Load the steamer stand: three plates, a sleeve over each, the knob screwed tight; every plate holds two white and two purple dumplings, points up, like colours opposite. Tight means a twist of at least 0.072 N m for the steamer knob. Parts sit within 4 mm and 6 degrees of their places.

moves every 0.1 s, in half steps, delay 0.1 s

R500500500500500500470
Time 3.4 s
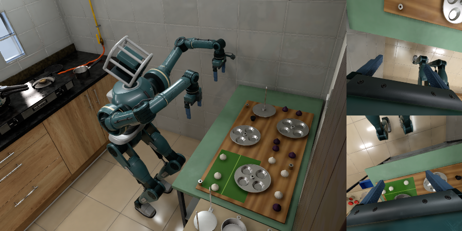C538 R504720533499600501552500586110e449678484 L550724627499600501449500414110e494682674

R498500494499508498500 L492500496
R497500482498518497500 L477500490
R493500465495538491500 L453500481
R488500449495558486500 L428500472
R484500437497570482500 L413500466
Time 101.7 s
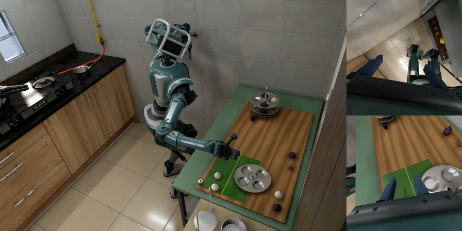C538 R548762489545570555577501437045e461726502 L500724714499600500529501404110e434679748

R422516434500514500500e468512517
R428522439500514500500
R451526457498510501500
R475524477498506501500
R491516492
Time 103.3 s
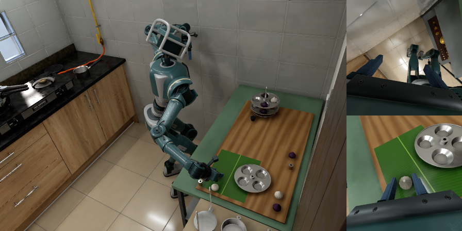C538 R530779473551570549569500428039e456732506 L500724714499600500529501404110e434679748

R500504500500500500497
R500500500
R500500500500500500497
hold
hold
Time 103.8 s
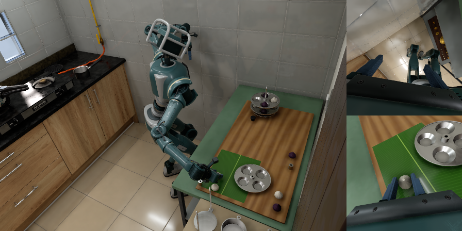C538 R530780473551570549569500428035e456733506 L500724714499600500529501404110e434679748

R502484503500500500497
R507466510
R520454530
R535448552
R547454567500500500497e486494505
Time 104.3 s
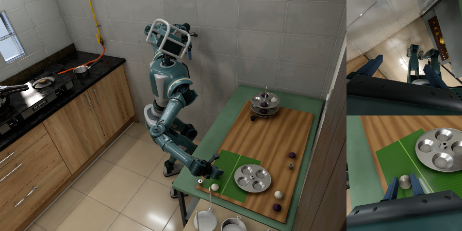C538 R533772478551570549569500428032e453729507 L500724714499600500529501404110e434679748

R555464579500498500496
R559472583502498499508
R557478585
R559484586500500500508
R560488585
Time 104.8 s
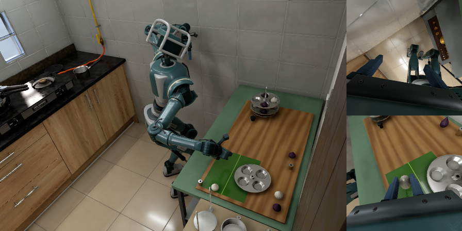C538 R548764500551571550570500428030e453727506 L500724714499600500529501404110e434679748

R560488585e525496486
R559488586e531496484
R557488587502502499500e537490482
R555488589502504499500e541484481
R554486587500504500500e547480479
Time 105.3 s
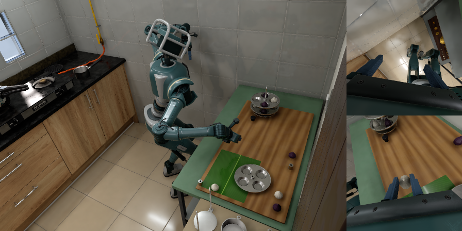C538 R565761525551571549569501428030e463724501 L500724714499600500529501404110e434679748

R553484588500506500500e557476479
R551484589500508500500e564480481
R549482591502508499500
R545480591502510499500
R541480592500514500500
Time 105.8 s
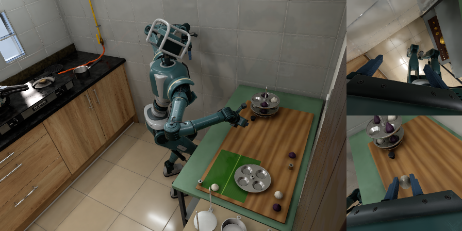C538 R579757550554571546564501423030e482717496 L500724714499600500529501404110e434679748

R539476594500518500500
R539476594502520499500
R536476593502520499500
R534476593500522500500
R534476593500524500500
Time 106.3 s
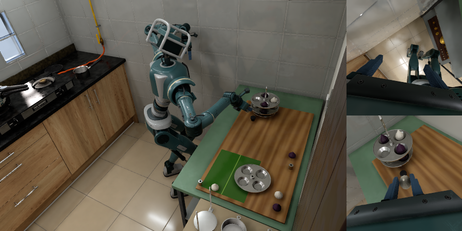C538 R589751576560571536551500414030e513715499 L500724714499600500529501404110e434679748

R532478594502526499500
R531482592503530500500
R530488585501530502500e620486587
R525498562500520500500e581486569
R520504535500512500500
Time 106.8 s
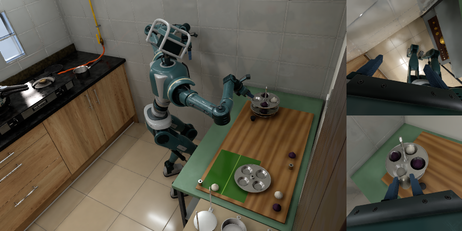C538 R598746601567572519527500404030e545712518 L500724714499600500529501404110e434679748

R511504514
hold
hold
hold
R517504502
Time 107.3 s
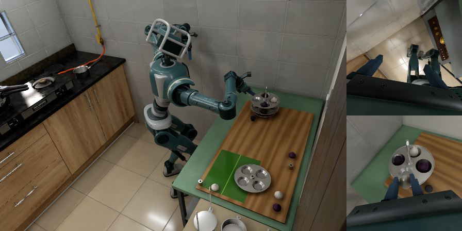C538 R600747603568572517524501403030e548712520 L500724714499600500529501404110e434679748

R533506507
R544512511
R544520511
R526536508
R508548501
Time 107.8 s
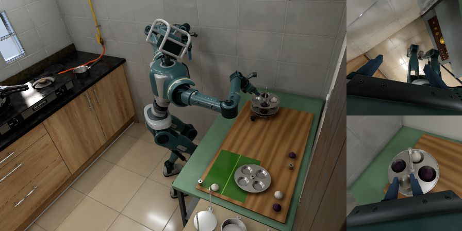C538 R610752606567572517524501403030e551714524 L500724714499600500529501404110e434679748

R500542500500500497500
R499530498
R499516498
R500504500500500500511
hold
